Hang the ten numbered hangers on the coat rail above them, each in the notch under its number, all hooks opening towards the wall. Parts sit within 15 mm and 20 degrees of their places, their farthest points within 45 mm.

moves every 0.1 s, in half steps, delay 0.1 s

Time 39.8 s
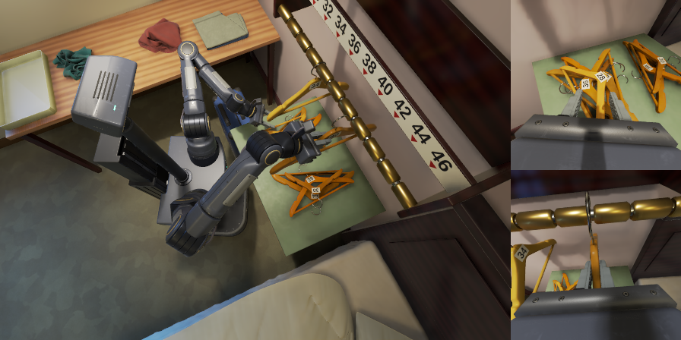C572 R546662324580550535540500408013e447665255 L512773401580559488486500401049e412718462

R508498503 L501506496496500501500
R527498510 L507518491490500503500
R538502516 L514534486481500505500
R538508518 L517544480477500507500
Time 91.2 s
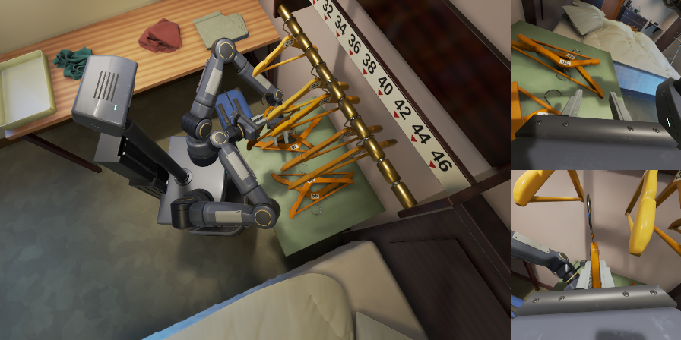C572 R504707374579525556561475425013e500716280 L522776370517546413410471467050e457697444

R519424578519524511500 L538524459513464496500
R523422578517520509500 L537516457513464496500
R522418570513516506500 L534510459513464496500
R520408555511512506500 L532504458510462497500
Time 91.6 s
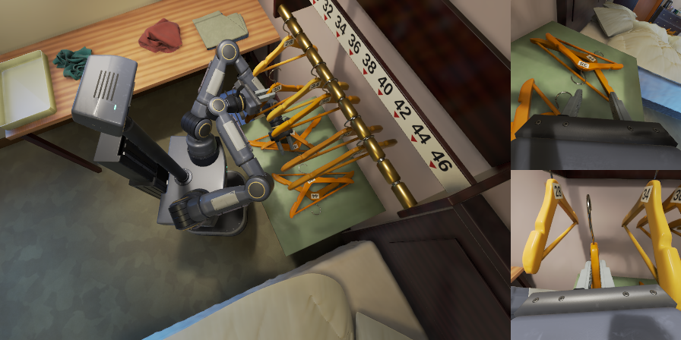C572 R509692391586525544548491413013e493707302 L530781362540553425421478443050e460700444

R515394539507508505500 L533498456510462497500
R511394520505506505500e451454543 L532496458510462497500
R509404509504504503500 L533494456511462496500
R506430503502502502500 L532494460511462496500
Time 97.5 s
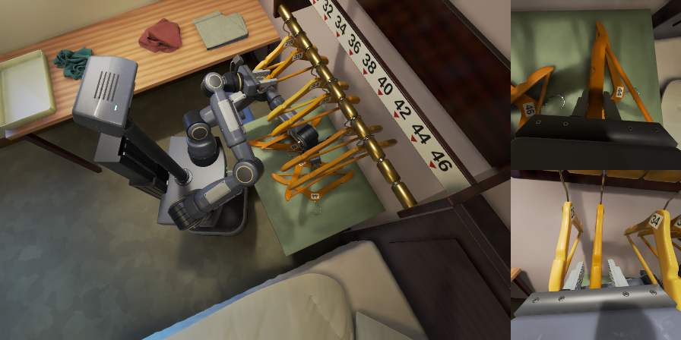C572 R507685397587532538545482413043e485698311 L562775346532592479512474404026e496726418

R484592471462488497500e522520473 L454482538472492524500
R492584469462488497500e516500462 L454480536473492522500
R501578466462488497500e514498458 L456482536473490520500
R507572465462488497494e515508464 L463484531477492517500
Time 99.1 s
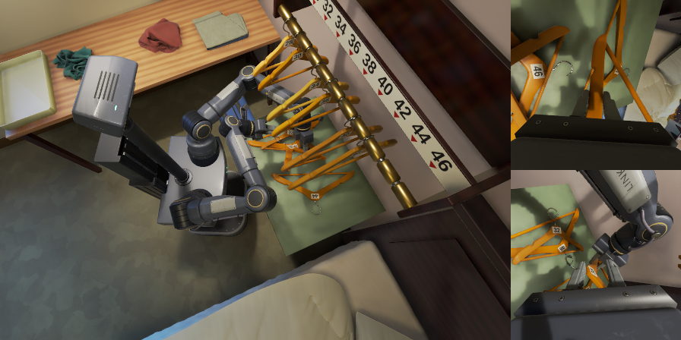C572 R513740371581555519557418493037e495706288 L547769359512587451531450419026e482734439

R509522467462488495500
R509518469464488495500
R509512467464488495500 L498496498
R507510469464488497500
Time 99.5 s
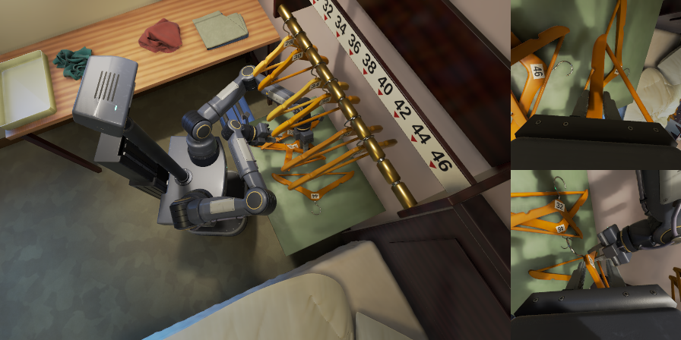C572 R516744364582556512553418519037e495704285 L547769359512587451531450419026e482734439

R507508469462488497500
R507508469464490495500e495490493
R506506471466490495500e497492493
R506508473468490495500e497492493
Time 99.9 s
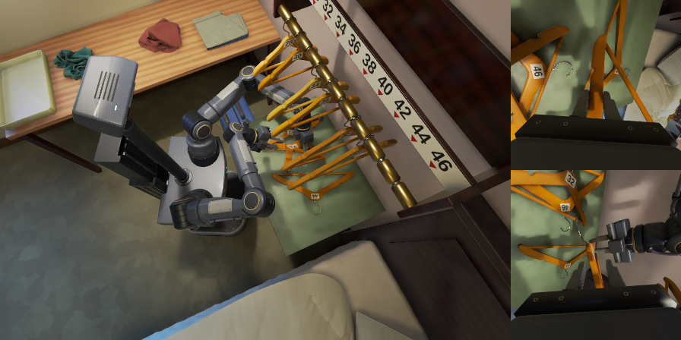C572 R517746358583556504548425544037e493701283 L547769359512587451531450419026e483733439

R503504476474492496500e497492493
R501502482482494497500
R499500490
R499500496496500499500
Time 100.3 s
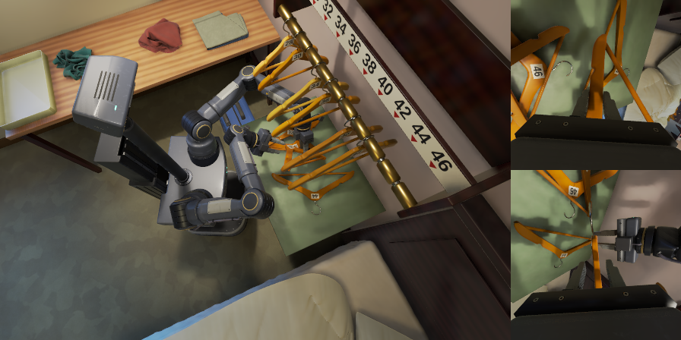C572 R518747354584554500544432559037e493700282 L547769359512587451531450419026e483733439

hold
R498498500500500500500
hold
hold
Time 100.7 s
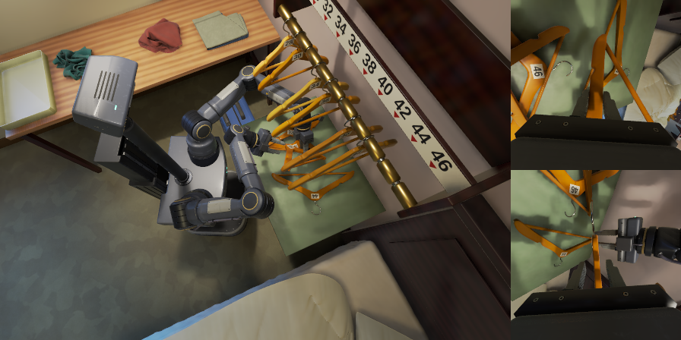C572 R519748354584554499544433559037e492699282 L547769359512587451531450419026e483733439

L498498498
L497498495
hold
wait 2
R512510498
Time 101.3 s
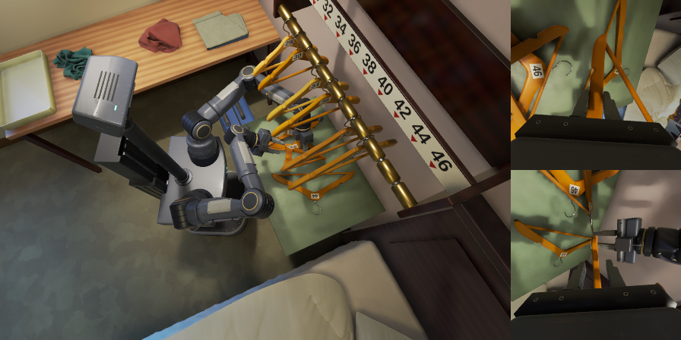C572 R518747354584554499544433559037e492699282 L547770359512587451531450419026e483733439

R529522496
R539528496
R539526496502500498462
R535522497
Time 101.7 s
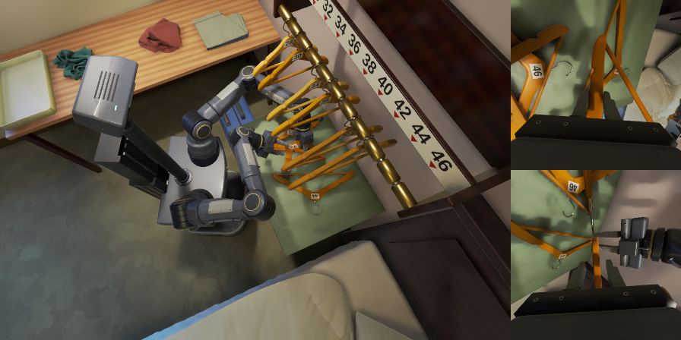C572 R525752354584554499544433559037e494702281 L547770359512587451531450419026e483733439

R529518498
R516510498
hold
hold
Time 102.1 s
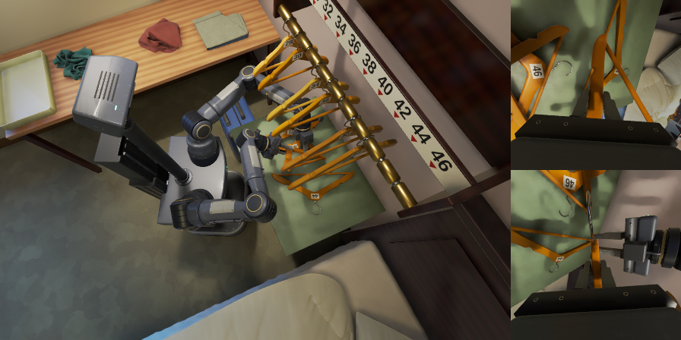C572 R530755354584554499544432559014e495704280 L547770359512587452531450419026e483733439

hold
L498498498500500500524
hold
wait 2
L498498500
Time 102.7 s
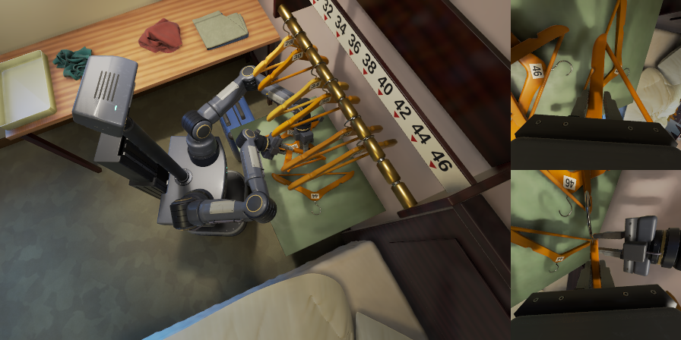C572 R530756354584554499544432559013e495704280 L547770359512587451531450419035e483733439

hold
L498496502
L502478512
L508460527
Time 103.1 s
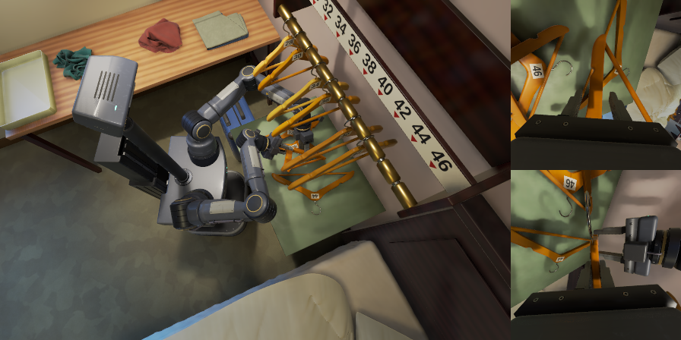C572 R530756354584554499544432559013e495704280 L547769359512587451531450419050e483733439

L508452544503506490500
R498496498 L503456549507512481500
R495492491506504501500 L495478546510516473500e470498528
R490486482514508502500 L491498537511518469500
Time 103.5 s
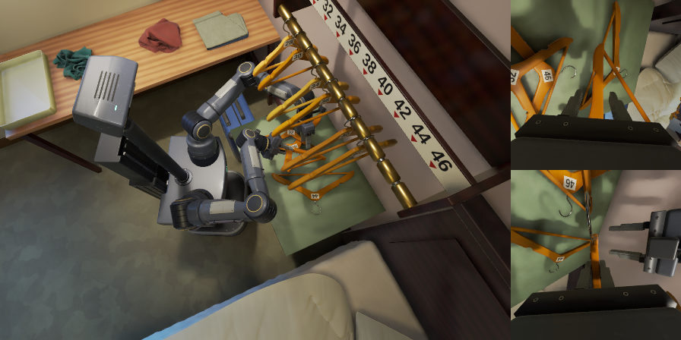C572 R530755354584554500544432559013e495704280 L548761367515587453525450417050e479729441

R488480470524512503500e500504460 L487510531511520467500
R485474463530514504500e499502449 L487510531511520465500
R484472459531516507500e496500445 L485512532511520465500
R484468459533516507500 L483514536511520467500
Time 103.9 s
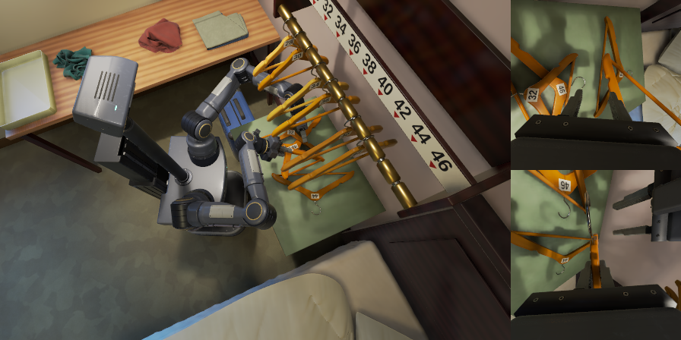C572 R528752349583556502550426545013e495704273 L547762374529585456502454411050e471731448

R484470459534516505500 L481516536511518469500
R484468459534518505500 L478516537510516471500
R482470459534518505500 L478516537509514477500
R484470459534516505500e486508443 L479518535506510485500
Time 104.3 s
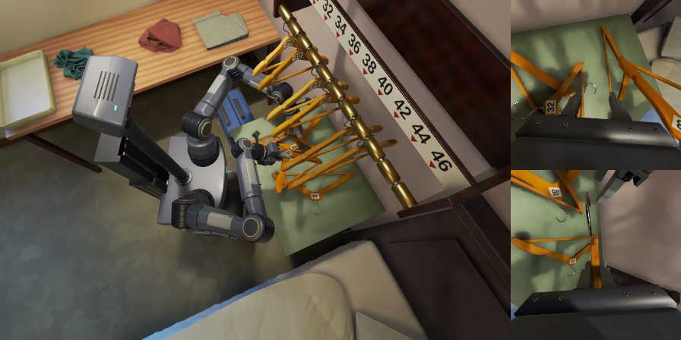C572 R525746341580559506557420519013e492703261 L543766382542580458480463409050e460736456

R484468459534516505500 L479520533504508488500
R484468459533516507500 L477520531504506488500
R482466459533516507500 L477520533506506489500e455530516
R484466459533518507500 L477518531506508489500
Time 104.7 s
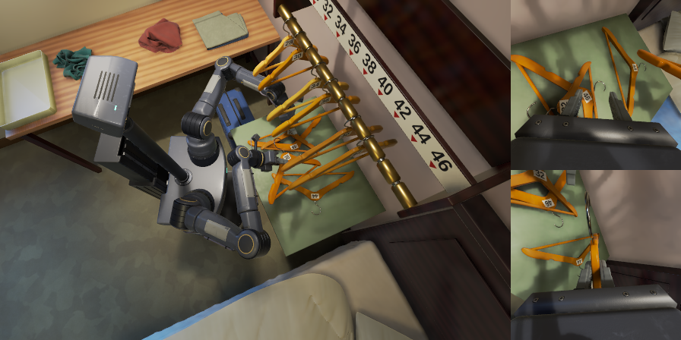C572 R521740333579561512562422493013e489705249 L539770390548577458471469410050e450741460

R483466461534518505500 L480518527504508488500
R485462463534518505500e481514453 L482516526504508486500
R487458468534516505500e484518459 L484516524504508484500
R492454475533516507500 L485514522506508485500
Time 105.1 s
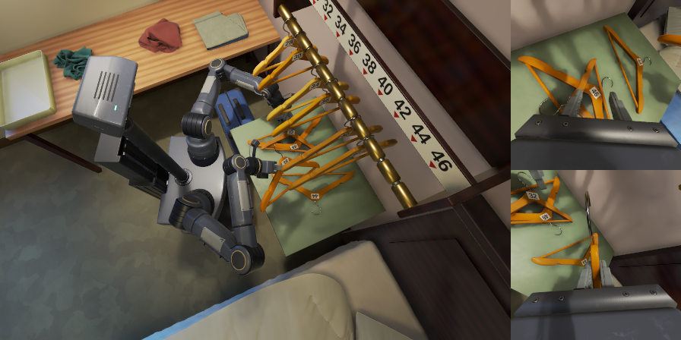C572 R518733325577561517563430467013e484707238 L535774396552574458464474410050e441747463

R494448483533516507500 L485514522507510483500
R497442492534518505500 L485514520507512483500
R500436500534518505500 L487514520507512481500
R503428508536518505500e503490510 L487514520507514479500
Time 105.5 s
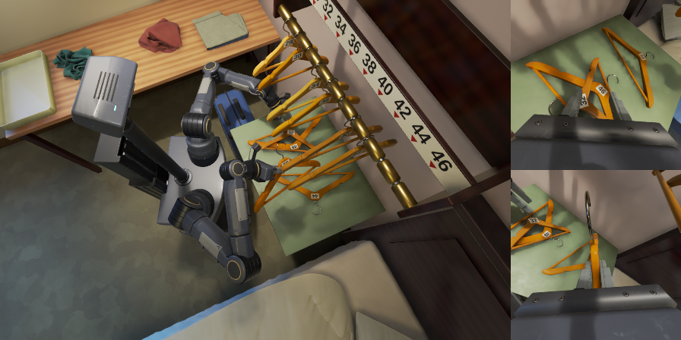C572 R517723322577560523561444444013e481708234 L532777400558569457455483412050e432753464

R508422517536516505500e509488522 L489512519505514479500
R512414526536516505500e510478532 L489510517505512479500
R520406531534516505500e508470540 L492508513505510480500
R523402534532516505500e508466546 L493506509506508485500
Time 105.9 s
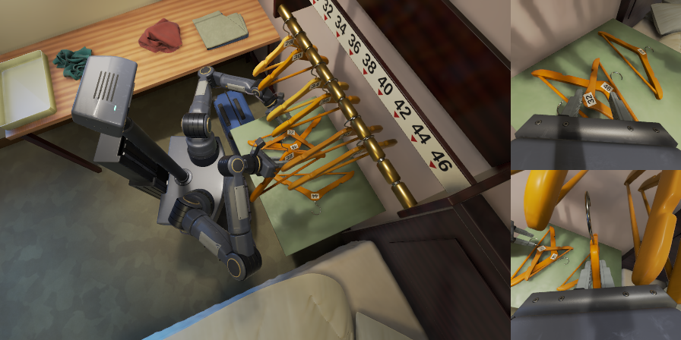C572 R519707325577557528555463425013e482705237 L530780404563562454445494417050e423761463

R532400533532514505500e505464547 L495502505503506492500
R538396532530514504500e505462551
R542396528526512504500e502464555
R544400529522510501500e502464559
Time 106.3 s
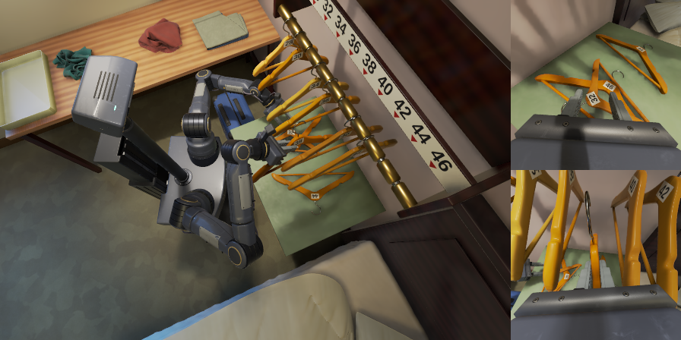C572 R526688332578554532547483414013e483697247 L530781406565559452441500419050e420764462

R547408523518510501500e500468557
R545412521516508500500 L498498498
R536432515512506500500
R525452510508504499500
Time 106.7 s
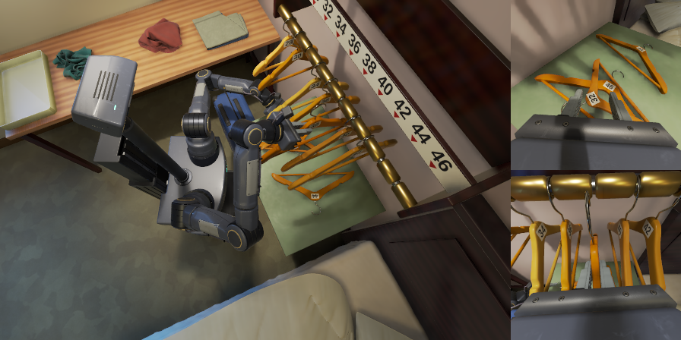C572 R536669338578552534542496409013e483690260 L530781406565559453441500419050e420764462

R512474502
hold
hold
hold
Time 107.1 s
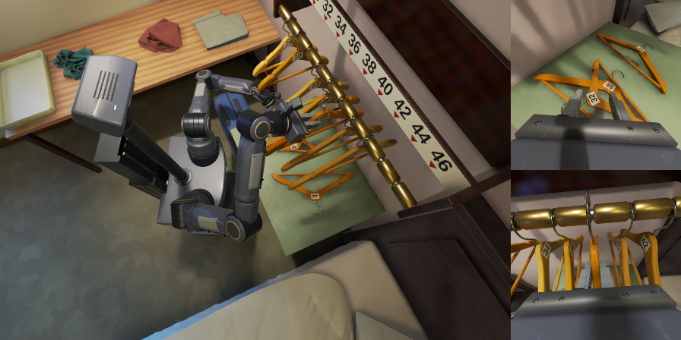C572 R540662339579551534540499408013e483687265 L530781406565559452441500419050e420764462

R515498506502500500500 L514510488505500507500
R534498515 L532522474512500514500e568478504
R544506518 L550534461517500521500
R536510515 L557540456521500523500
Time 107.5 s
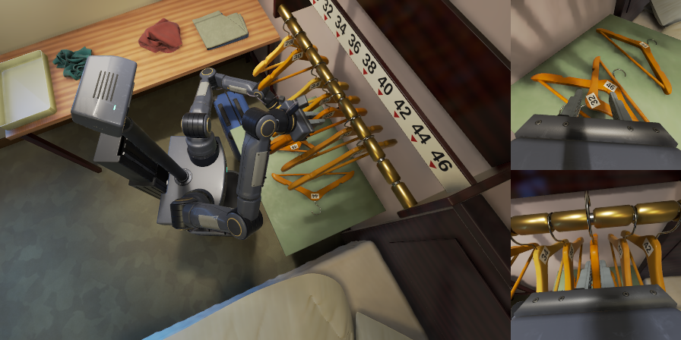C572 R544663341579551534540500408013e483688267 L534784403561565455441500419050e426762462

R527514512 L560544452523500526500
R519518507 L557542456523500524500
R513520506 L550540461519500521500e606480463
R508520503 L539538469514500516500e582494463
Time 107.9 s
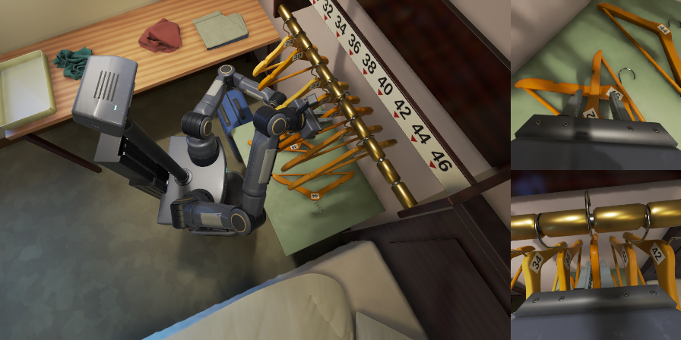C572 R550666344579551534540500408013e485690270 L546793394548581467441502420050e451753459

R502520500 L526538477509500509500e550508473
R500518498 L514536486504500503460e525516483
R498510498 L509536491502500500460e512522490
L505532495500500500460
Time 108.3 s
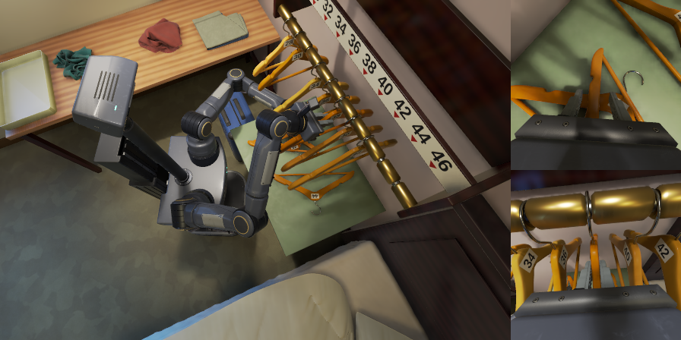C572 R552671345579551534540500408013e487692269 L552802390543585471440503420050e463754453

L503518496
R496498497
L498498500500500500461
hold
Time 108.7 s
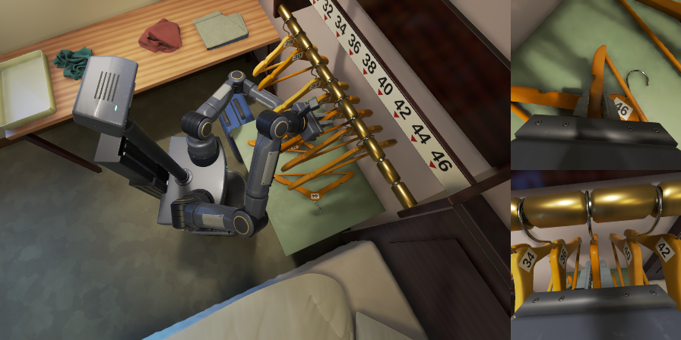C572 R552671345579551534540500408013e487692268 L552805389543585471440503420023e463757452

hold
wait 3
R496500497500500498530 L496474497
L493448495500498502500
L489424492499496504500
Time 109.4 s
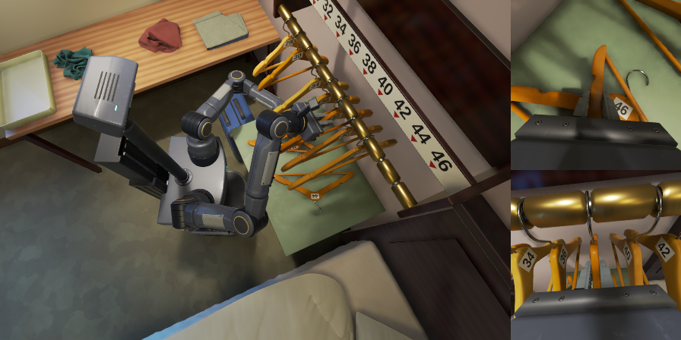C572 R552671345579551534540500408013e487692268 L552804390543585471441503420023e463756453

L488416488497494508500e512454500
R498498500 L481420481494490515500e519458493
R494498497 L476432470493484523500
R477494489 L473452464490480527500
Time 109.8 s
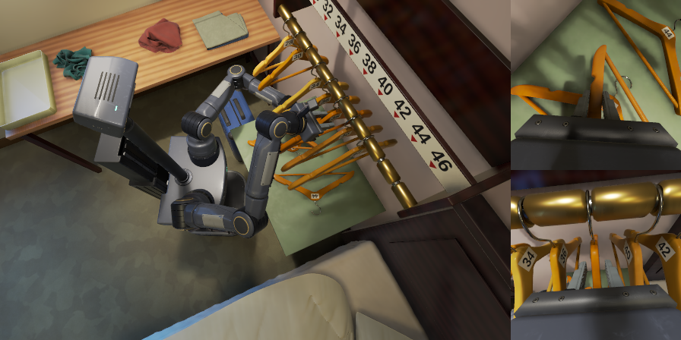C572 R551671345579550534540500408040e487693268 L550789388540587471444498417023e465747453

R455496477 L473472462490478529500
R428498469494496499500e488496460 L472480459490476529500
R410508463486494498500e485496451 L472480459490476529500
R403524462478490497500e483498449 L472480459487478531500
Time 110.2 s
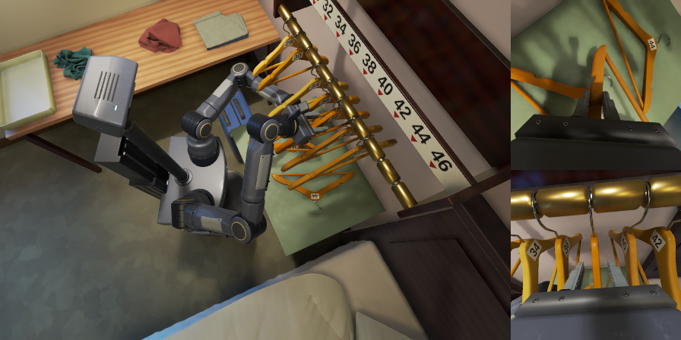C572 R543671341579550534541499409043e485692263 L545781380526592470460482410023e471740449

R402538464470486496500 L472480459487478531500
R408548466466484495500 L474482460490478529500
R410548469464484495500 L474480460490478529500
R415550473464484497500e467484461 L473480462490478529500e521502481
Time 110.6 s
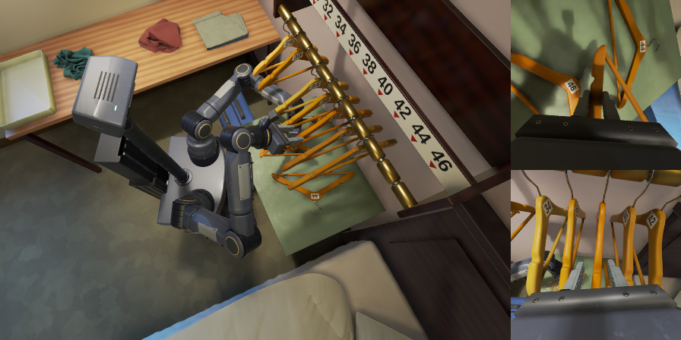C572 R524677334578554532548481415043e481691252 L539778372512593466480468407023e476737445

R422554481462482497500e464480467 L475482464490480525500
R431558490464482495500e467480475 L480486471491484519500
R440560497464484495494e466476483 L487488480494488515500
R451562505466484495500e476478497 L492494489
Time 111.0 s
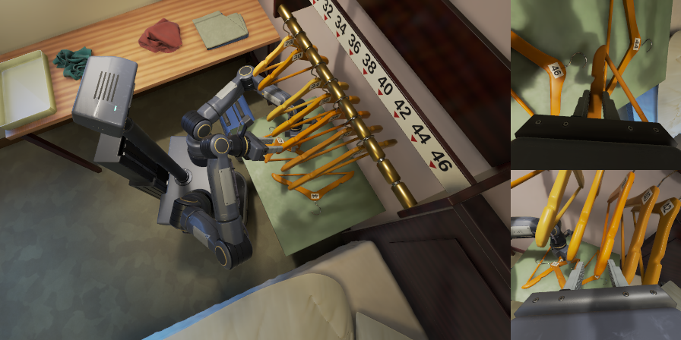C572 R509688330577558527556458429043e474687245 L534775365501592460500460408023e480737442

R458566512464484495500
R467568519464484495500
R474570525464482495500 L500498500498500500500
R480572529466482495500e518496543
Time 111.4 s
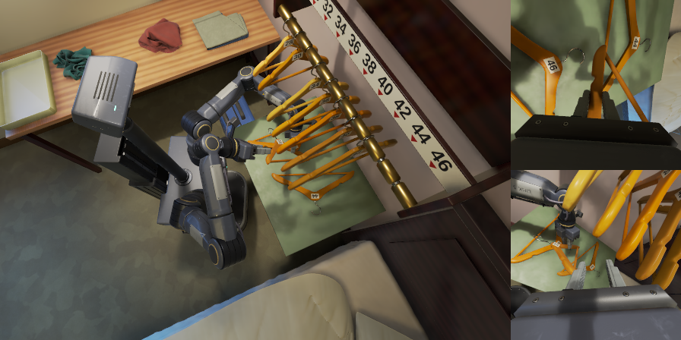C572 R500702333577561520561440448037e471683247 L534774363499591459504459409023e480737441

R485574532466484495500e525500552
R491572537466484495500e528500561
R497572538464484495500e527502565
R500570538464482495500e531508567
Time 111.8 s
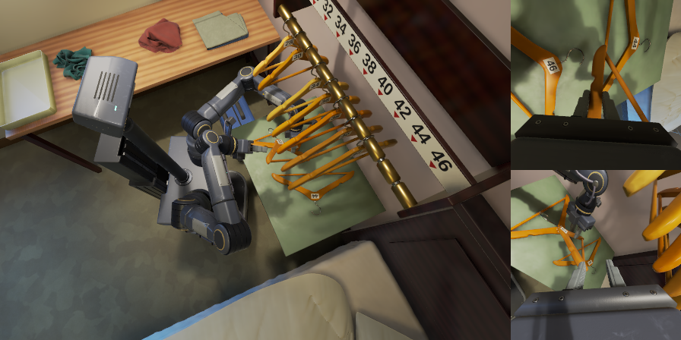C572 R498717340577562514563428472037e475682257 L534774363499591459504459409023e480738441

R504568539466482495500e530514569
R508568542466482495500e530518573
R512570544466484495500e529522577
R514568544467484493500e525526576
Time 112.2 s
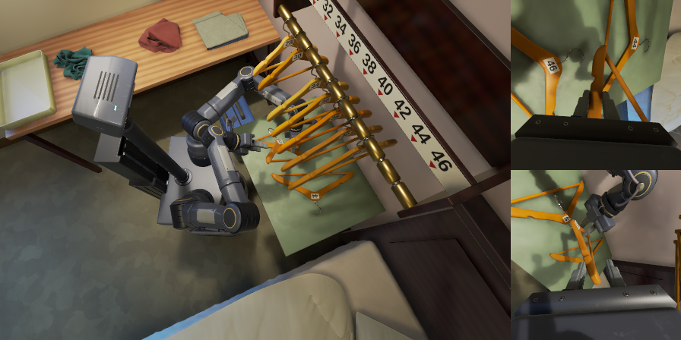C572 R499732348578562508563422498037e481685272 L534774363499591459504459409023e480738441

R516566543467484493500e524528574
R516562541468484495500e518530569
R517558539470486496500e515530563
R514546530478488497500e511526548
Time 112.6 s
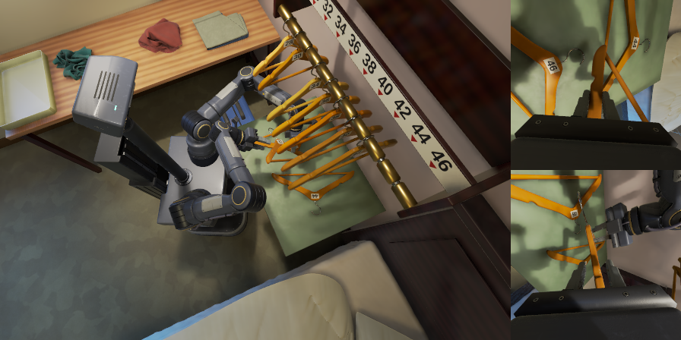C572 R503746357580560502558422524037e486690287 L534774364499591459504459409023e480738442

R509530522484490498500
R503512508
R500504502
R498500500500500498500
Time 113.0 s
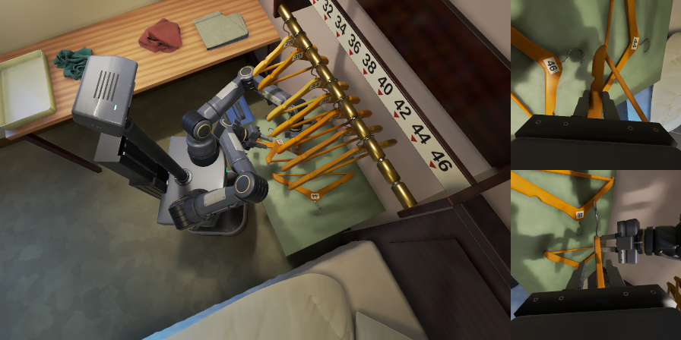C572 R505753362581559500555425538037e488694295 L534774364499591459504459409023e480738441

hold
R496498499500500500500
R498498498
R500500498
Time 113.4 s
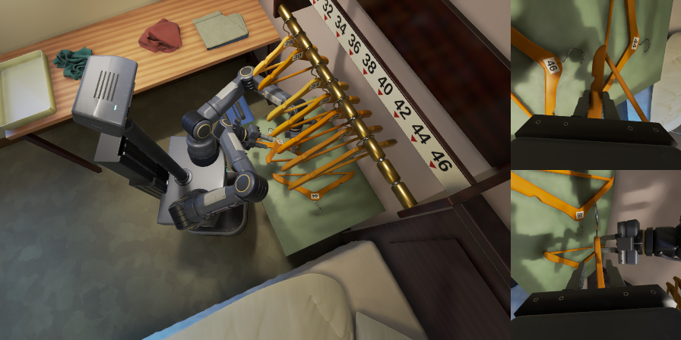C572 R505753363581559499554425538037e488694295 L534774364499591459504459409023e480738442

R515508496
R527518496502502502500
R539526498
R539528498502502502462
